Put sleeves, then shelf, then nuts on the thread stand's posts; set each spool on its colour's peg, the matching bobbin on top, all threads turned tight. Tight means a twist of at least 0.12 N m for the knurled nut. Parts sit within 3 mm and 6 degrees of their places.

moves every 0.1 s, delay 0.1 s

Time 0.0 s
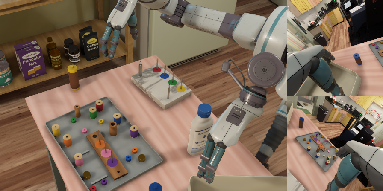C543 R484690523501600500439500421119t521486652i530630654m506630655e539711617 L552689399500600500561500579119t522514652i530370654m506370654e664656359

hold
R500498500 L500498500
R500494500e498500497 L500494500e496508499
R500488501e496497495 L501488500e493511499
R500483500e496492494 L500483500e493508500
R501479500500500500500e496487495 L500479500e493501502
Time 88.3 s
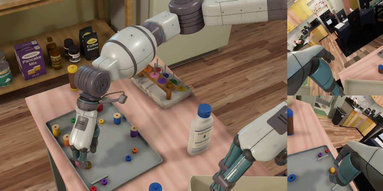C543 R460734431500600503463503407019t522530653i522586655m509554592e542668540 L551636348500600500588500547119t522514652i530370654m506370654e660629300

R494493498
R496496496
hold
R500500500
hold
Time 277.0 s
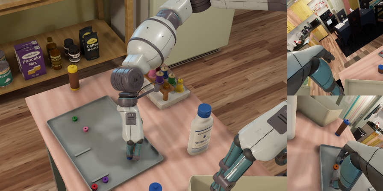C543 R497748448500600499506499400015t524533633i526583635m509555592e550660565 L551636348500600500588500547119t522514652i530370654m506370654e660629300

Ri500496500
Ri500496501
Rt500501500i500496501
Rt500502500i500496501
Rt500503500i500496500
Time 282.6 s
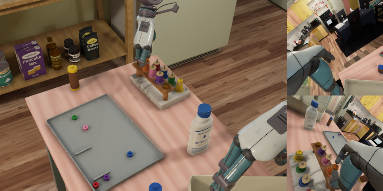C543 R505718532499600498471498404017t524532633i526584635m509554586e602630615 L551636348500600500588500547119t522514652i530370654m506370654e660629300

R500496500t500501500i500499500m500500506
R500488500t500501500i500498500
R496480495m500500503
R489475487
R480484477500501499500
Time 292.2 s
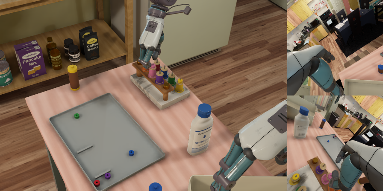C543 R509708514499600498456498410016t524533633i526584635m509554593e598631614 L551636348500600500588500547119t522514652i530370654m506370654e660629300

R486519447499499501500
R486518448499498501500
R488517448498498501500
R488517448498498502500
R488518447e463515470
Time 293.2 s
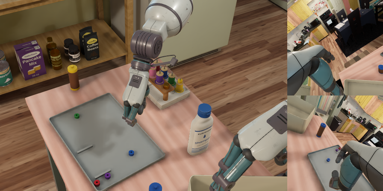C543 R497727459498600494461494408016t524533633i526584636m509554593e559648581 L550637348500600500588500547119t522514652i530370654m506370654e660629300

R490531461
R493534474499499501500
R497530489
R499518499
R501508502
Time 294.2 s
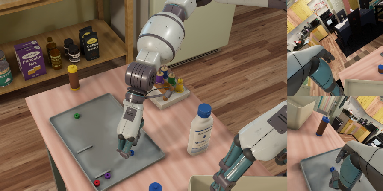C543 R493743444497600493463492407016t524533633i526584636m509554593e553657570 L551636348500600500588500547119t522514652i530370654m506370654e660629300

R500516501e498503496
R499511500
R501507500
R500501500499500500500
R500501500t501500501
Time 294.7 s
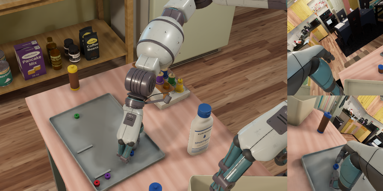C543 R493748444497600493463492407016t524533632i526584636m509554593e552658569 L551636348500600500588500547119t522514652i530370654m506370654e660629300

hold
Rt500501501i500498500
Rt500504501i500495500
Ri501495500
Rt500503500i501495500
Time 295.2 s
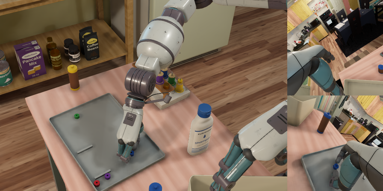C543 R493748444497600492463492407011t524535633i526581636m509554593e552658569 L551636348500600500588500547119t522514652i530370654m506370654e660629300

Rt500502500i501495500
Ri500495500
Rt500502501i500495500
Rt500499501i500498500
Rt500500499i500498499m500500499
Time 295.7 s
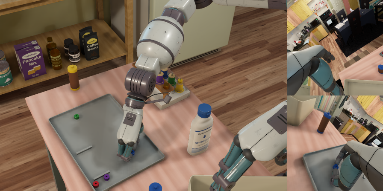C543 R493748444497600492463492407005t524538633i527574636m509554593e552658569 L551636348500600500588500547119t522514652i530370654m506370654e660629300

Rt501501499i501497498m500499496
hold
R500496501t501504499i501496498m500500496
R500489500i500496499m500500496
R500475500m500500496
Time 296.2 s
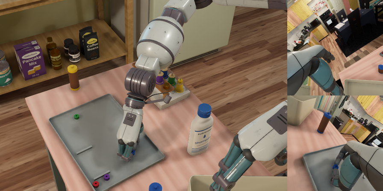C543 R493747444497600492463492407004t524538633i527573635m509554588e552658570 L550637348500600500588500547119t522514652i530370654m506370654e660629300

R500462500m500500496
R501452505m500500496
R504450512e508478517
R508455524500499500500m500501498e514477525
R511463535
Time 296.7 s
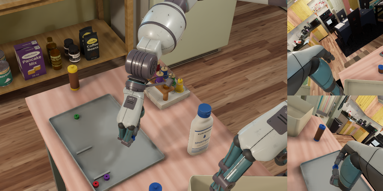C543 R494726448496600492463491407004t524539633i527573636m509554582e556648578 L551636348500600500588500547119t522514652i530370654m506370654e660629300

R515476545500499499500
R516482549500499499500
R517487552
R518489552500498499500
R518490552
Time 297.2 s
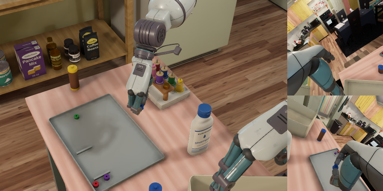C543 R502715472496600492465491407005t524539633i527573636m509555581e573641597 L551636348500600500588500547119t522514652i530370654m506370654e660629300

R517490552
R517490552501499499500
R518489552501498499500
R518489552
R517489552500499499500
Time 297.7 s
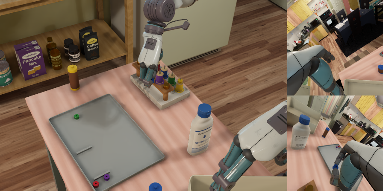C543 R511709499497600492467491406005t524539633i527573636m509555581e595632612 L551636348500600500588500547119t522514652i530370654m506370654e660629300

R517489552500499499500e542487519
R517490552500498500500e544490518
R517492552
R518499552501499499500
R515511546501499499500
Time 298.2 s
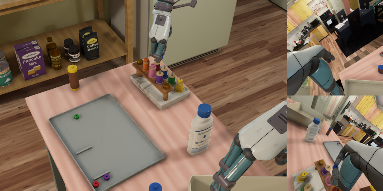C543 R520704526496600492469491405005t524539633i527573636m509555581e617626621 L551637348500600500588500547119t522514652i530370654m506370654e660629300

R512527538
R506542524500499499500
R502547511
R500539503
R500525500
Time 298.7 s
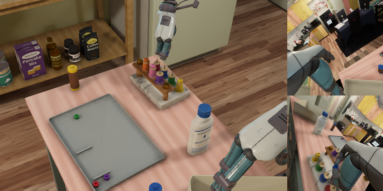C543 R524721539497600491471491405005t524539633i527573636m509555581e619626622 L551636348500600500588500547119t522514652i530370654m506370654e660629300

R500511500
hold
R501500500
hold
R500501500
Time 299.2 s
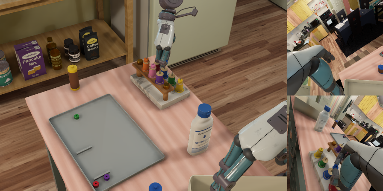C543 R524725539497600492471491405005t524539633i527573636m509555581e618626621 L551636348500600500588500547119t522514652i530370654m506370654e660629300

R499503500
R499505500
R499506500
R500506500
R500508499
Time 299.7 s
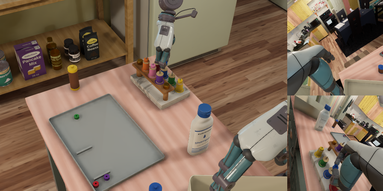C543 R523727540497600492471491405005t524539633i527573636m509555581e617627621 L551636348500600500588500547119t522514652i530370654m506370654e660629300

R500511499
R500511500
R500509501
R500505500
hold
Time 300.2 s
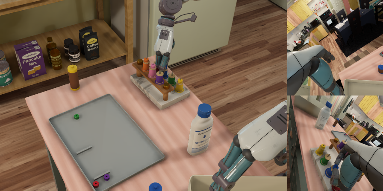C543 R523732539497600492471491405005t524539633i527573636m509555581e615628620 L550636348500600500588500547119t522514652i530370654m506370654e660629300

hold
hold
Rt500502500i501497499m500500499
Rt500501500i500499500m500500499
Rt500499500i500501500m500500501
Rm500500501
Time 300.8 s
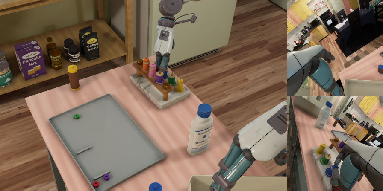C543 R523732539497600492471491405006t524538633i527574636m509555581e615628620 L551636348500600500588500547119t522514652i530370654m506370654e660629300

Rt500499500i500501500
Rt501499500i500501500
Rt500496500i499503500
Rt501492501i499509499m500500503
Rt500493500m500499507
Rt500497500m500500507
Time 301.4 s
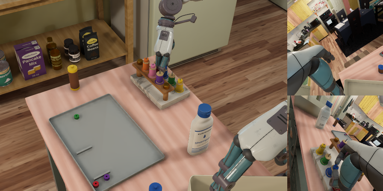C543 R523732539497600492471491405013t524533633i526578636m509555582e615628620 L551636348500600500588500547119t522514652i530370654m506370654e660629300

R500499500t500501500m500500507
R500492500t500503500
R500481500t500503500m500500503
R500465500e515497504
R501453499500501500500
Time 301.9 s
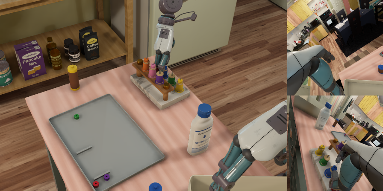C543 R523729539497600492471491405016t524532633i526583635m509554592e617627621 L550636348500600500588500547119t522514652i530370654m506370654e660629300

R497446497500503500500
R491447493500505500500
R477462485500506499500
R463479477500506499500
R454498471500506499500
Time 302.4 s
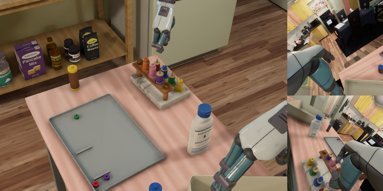C543 R518703535497600492464492407015t524533633i526583635m509554593e617625621 L551636348500600500588500547119t522514652i530370654m506370654e660629300

R451511470500507500500
R452517470500507501500
R454518471500508501500
R455517471501508501500
R454518471501508501500
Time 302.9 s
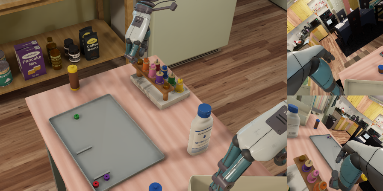C543 R493709519497600493452493413015t524533633i526583635m509554593e592633611 L550636348500600500588500547119t522514652i530370654m506370654e660629300

R453518470500508501500
R453519471500508501500e460516472
R453519471501508501500e460514469
R453517471501508502500
R454519471501508502500
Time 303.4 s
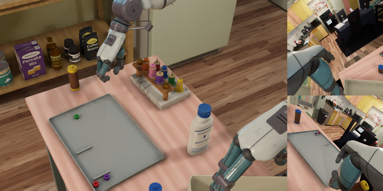C543 R471717505497600494441493419015t524533633i526583635m509554593e575640598 L550636348500600500588500547119t522514652i530370654m506370654e660629300

R453519471501507502500
R454521471501507501500
R457525473501507501500e468514459
R466535479500506501500e475515464
R476541486500505502500e482517471
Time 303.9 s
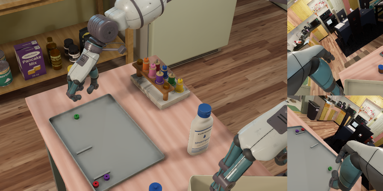C543 R446729489496600495431494428015t524533633i526583635m509554593e554650574 L550636348500600500588500547119t522514652i530370654m506370654e660629300

R488539494501503502500
R496527499501502502500
R500513502
R501506501
hold
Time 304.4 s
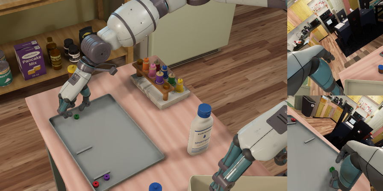C543 R442743486495600496428494431015t524533633i526583635m509554593e551655569 L550636348500600500588500547119t522514652i530370654m506370654e660629300

hold
hold
R500500500
R500503500
R500510500
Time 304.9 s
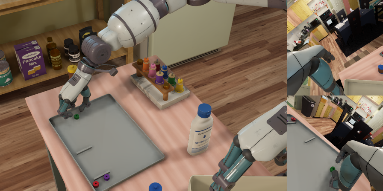C543 R441743486495600496428493431015t524533633i526583635m509554593e551655569 L550636348500600500588500547119t522514652i530370654m506370654e660629300

R501515500
R500515500499500500500
R500510500
hold
hold
